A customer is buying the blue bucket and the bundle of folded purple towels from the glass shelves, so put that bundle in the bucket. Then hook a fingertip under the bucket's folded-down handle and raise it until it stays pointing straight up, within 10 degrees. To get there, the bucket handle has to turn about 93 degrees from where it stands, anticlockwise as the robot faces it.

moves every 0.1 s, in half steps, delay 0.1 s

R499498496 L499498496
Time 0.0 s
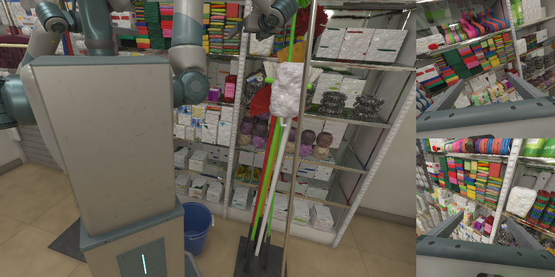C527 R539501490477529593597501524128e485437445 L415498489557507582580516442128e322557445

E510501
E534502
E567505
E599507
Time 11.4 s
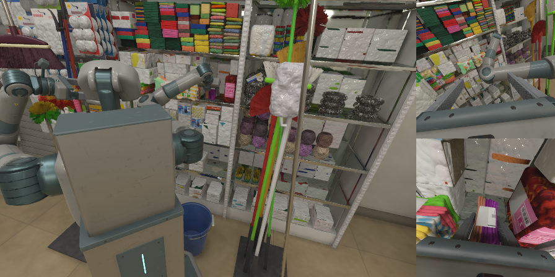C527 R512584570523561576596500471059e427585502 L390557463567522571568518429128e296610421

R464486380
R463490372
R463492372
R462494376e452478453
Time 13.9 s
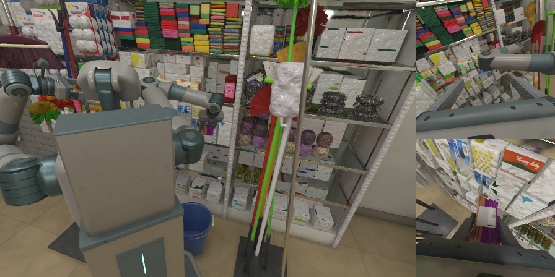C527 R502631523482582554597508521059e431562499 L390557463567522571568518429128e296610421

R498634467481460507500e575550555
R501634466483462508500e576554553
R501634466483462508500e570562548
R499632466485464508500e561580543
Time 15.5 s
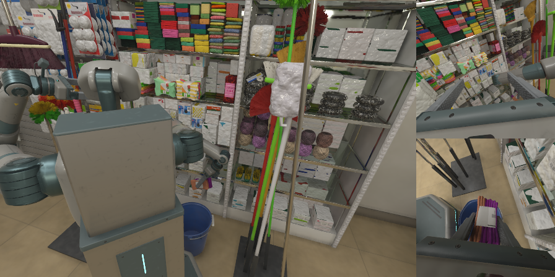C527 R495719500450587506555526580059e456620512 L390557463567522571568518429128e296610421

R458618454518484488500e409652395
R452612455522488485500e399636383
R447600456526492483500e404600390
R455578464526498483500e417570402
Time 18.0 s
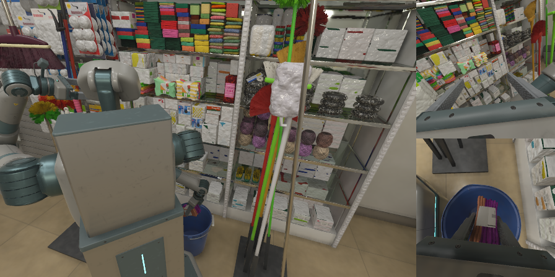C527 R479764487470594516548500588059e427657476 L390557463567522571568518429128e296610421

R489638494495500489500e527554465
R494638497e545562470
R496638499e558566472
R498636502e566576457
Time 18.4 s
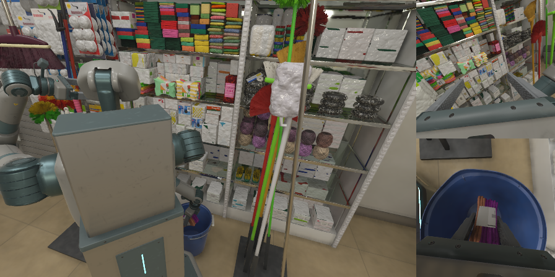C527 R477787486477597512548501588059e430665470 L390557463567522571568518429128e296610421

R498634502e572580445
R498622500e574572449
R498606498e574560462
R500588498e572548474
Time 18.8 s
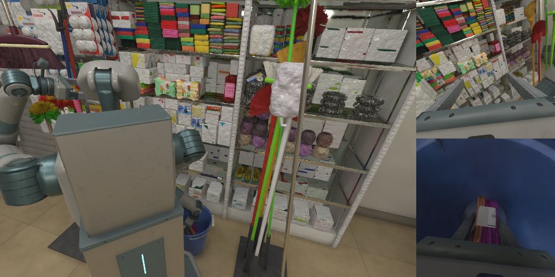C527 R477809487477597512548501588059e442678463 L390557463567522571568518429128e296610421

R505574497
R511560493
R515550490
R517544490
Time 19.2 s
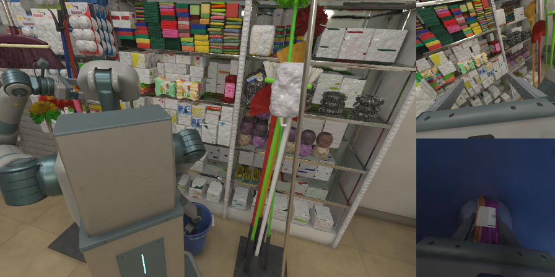C527 R477823486478597512548500588059e454685459 L390557463567522571568518429128e296610421

R517542490
R513536492
R507528495499502496540
R501518496499502496540
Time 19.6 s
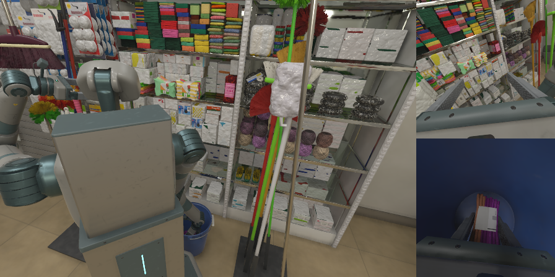C527 R480828485475596513548500588060e462689456 L390557463567522571568518429128e296611421

R496512497499500496540
R500500500499500496516
R500496500
hold
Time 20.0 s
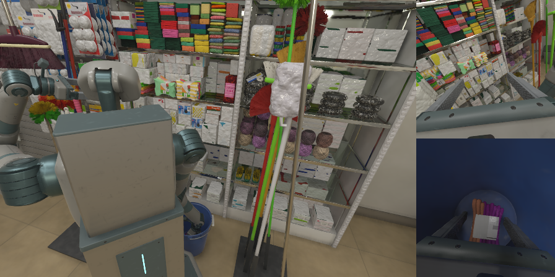C527 R480831485477596513548500587108e464690455 L390557463567522571568518429128e296611421

hold
hold
R498480502
R496460501
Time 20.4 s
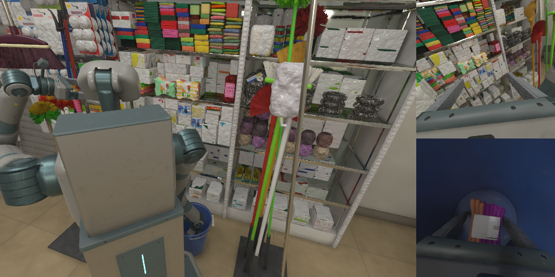C527 R480831485478597512549500587108e464690455 L390557463567522571568518429128e296611421

R491432505e424464526
R491412505e411454532
R491394505e403444533
R494382503e403440531
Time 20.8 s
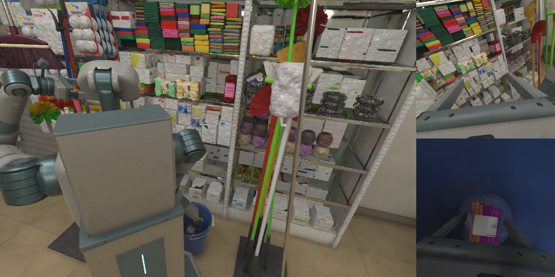C527 R479822485478597513549500587108e453685458 L390557463567522571568518429128e296611421

R496370501e407436530
R498364500e413434529
R500360500e420432527
R500358500e428432526
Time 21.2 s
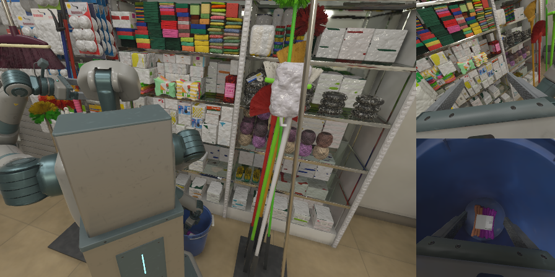C527 R479802486478597513549500587108e437675463 L390557463567522571568518429128e296611421

R498356500e434432525
R502358500500500502491e444434527
R509364505499498506500e467442536
R523374511496496512471e497456548
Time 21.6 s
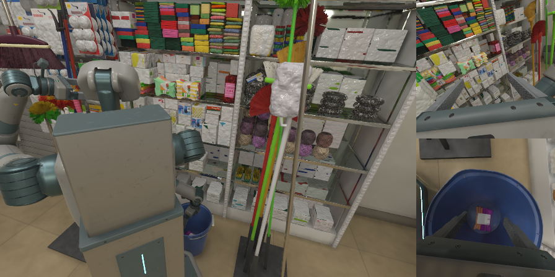C527 R479778486478597513549499587099e426664467 L390557463567522571568518429128e296611421

R551400527493492521500e559484573
R582428537487488533468e617512589
R605452541487484539500e665534589
R620468535486478541468e689544576
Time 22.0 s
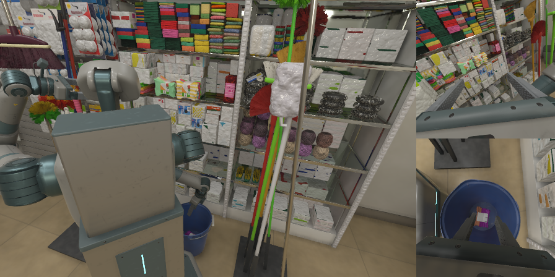C527 R485761489468594509545506589040e431659477 L390557463567522571568518429128e296610421

R628484526487474537500e697546553
R631498514487470533491
R633514502488468527500
R633528490491464523500
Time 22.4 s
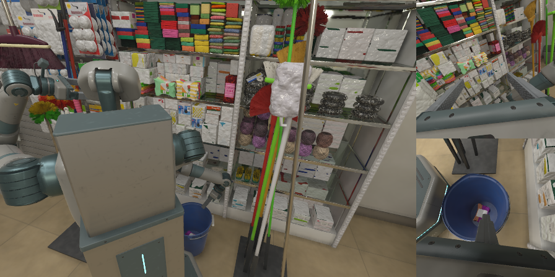C527 R505758495449586496529522593000e462667487 L390557463567522571568518429128e296610421

R626540479492464517500
R615548471492466511500
R591546472493472505500
R566538477496478501500
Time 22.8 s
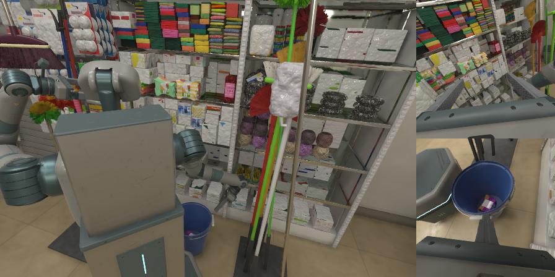C527 R526764492442579480507530595000e492674484 L390557463567522571568518429128e296610421

R538522485498486500500
R519510493
hold
hold
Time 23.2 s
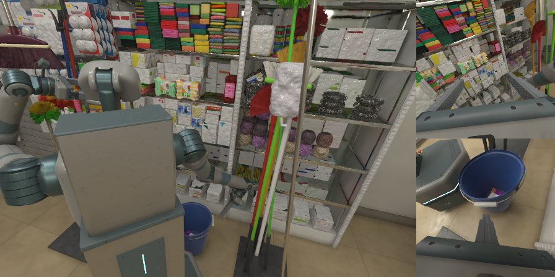C527 R534769489443577472497532595000e504675480 L390557463567522571568518429128e296611421

hold
hold
R489512494
R475528489
R458550480
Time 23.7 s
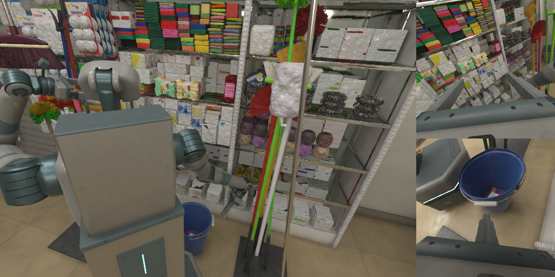C527 R534770489443578472497532595000e504675480 L390557463567522571568518429128e296611421

R447560477500498500500
R446560479
R454550482
R464536483
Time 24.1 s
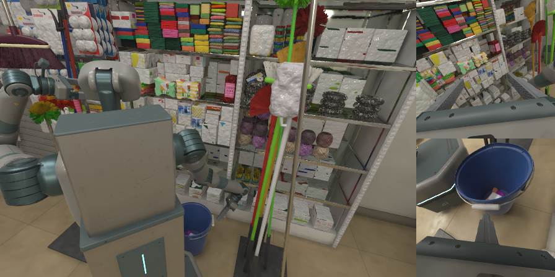C527 R527779486443577471496532595000e501679476 L390557463567522571568518429128e296611421

R470520486
R479494493
R486472498
R492456501
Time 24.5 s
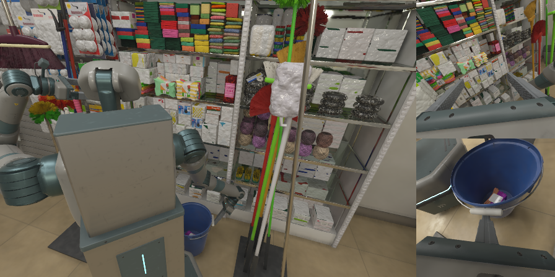C527 R522783483444578471496532595000e497680475 L390557463567522571568518429128e296611421

R494450501
R496446501
R494446501
R490442501496498499500
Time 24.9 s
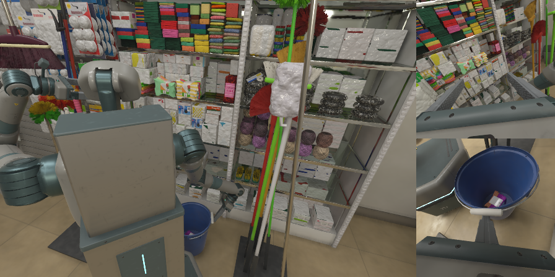C527 R521776484444578472497532595000e491679478 L390557463567522571568518429128e296611421

R478440499494494497500
R465436493491492495500
R451432491489492494500
R441430490487492492500
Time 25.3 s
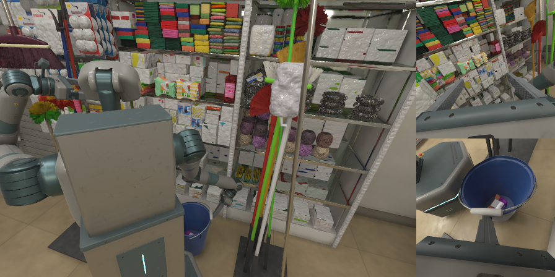C527 R518766484446578469495534594000e482677481 L390557463567522571568518429128e296611421

R434428493485490492500e402464521
R428430496485490492500e401452529
R424436496487492492500e405440533
R424446496491494493500e409438530
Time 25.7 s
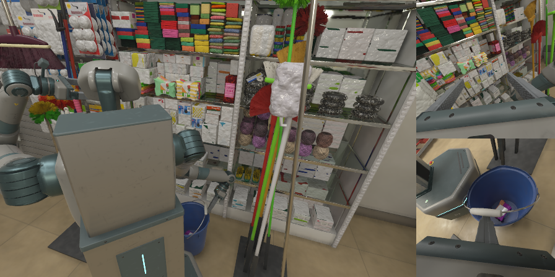C527 R508755483452578460492541591000e466671484 L390557463567522571568518429128e296610421

R428456496495498493500e415446519
R432468497497498494500
R438476498
R446484497499500496500
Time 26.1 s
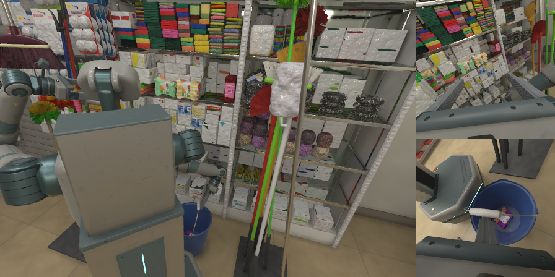C527 R496748482456578456492545589000e451663487 L390557463567522571568518429128e296611421

R454490498
R458494498500500498500
R464494499500500498500
R474496498
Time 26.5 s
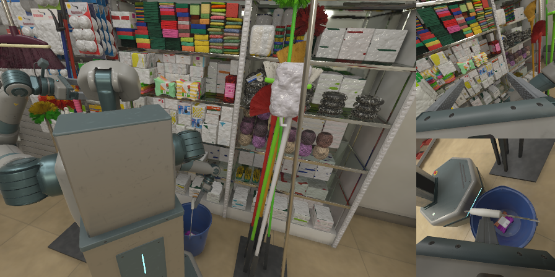C527 R488746482458579456493546589000e443659485 L390557463567522571568518429128e296610421

hold
hold
hold
hold
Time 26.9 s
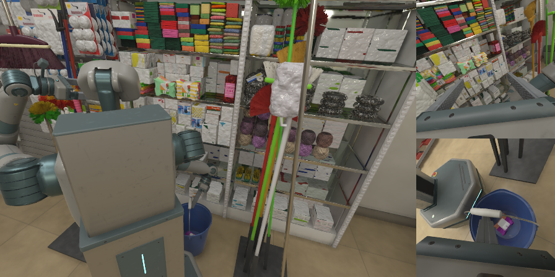C527 R484745482458579456493546589000e440658484 L390557463567522571568518429128e296610421

R514498500
R530498500
R550494503
R562490506500500500510
R575476514e560496534
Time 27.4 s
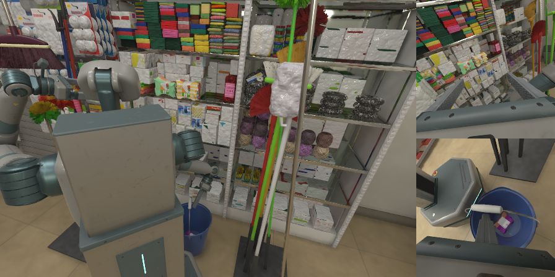C527 R488745482458579456493546589000e443659485 L390557463567522571568518429128e296610421

R582460521500500500540e565474553
R585448528500500500540e570458564
R581446527500500500540e568448566
R565454525500500500540e557456552
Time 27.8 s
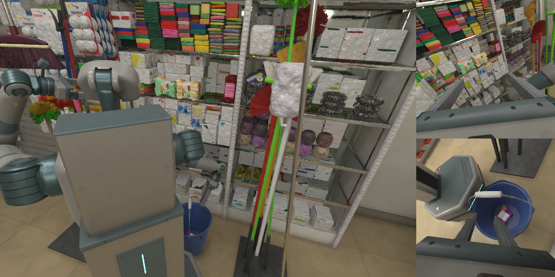C527 R501740485458579456493546589050e453657493 L390557463567522571568518429128e296610421

R548464519500500500540
R529478510500500500538
hold
hold
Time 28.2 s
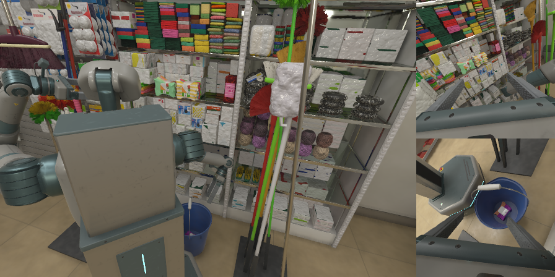C527 R510734489458579456493546589128e461651500 L390557463567522571568518429128e296610421

hold
hold
hold
hold
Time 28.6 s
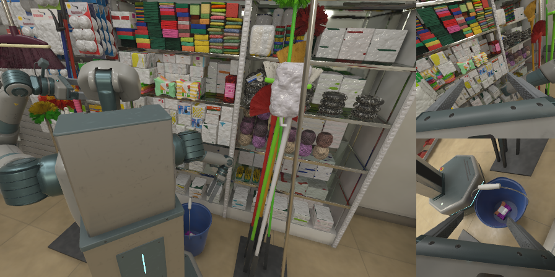C527 R510733489458579456493546589128e462651500 L390557463567522571568518429128e296610421

hold
hold
hold
hold
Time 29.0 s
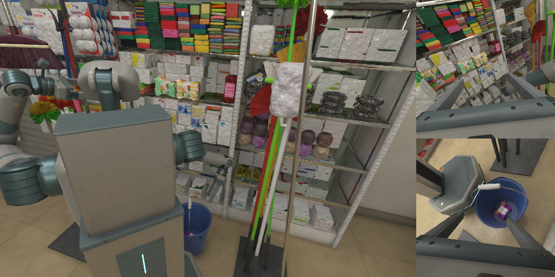C527 R510733489458579456493546589128e462651500 L390557463567522571568518429128e296610421

done
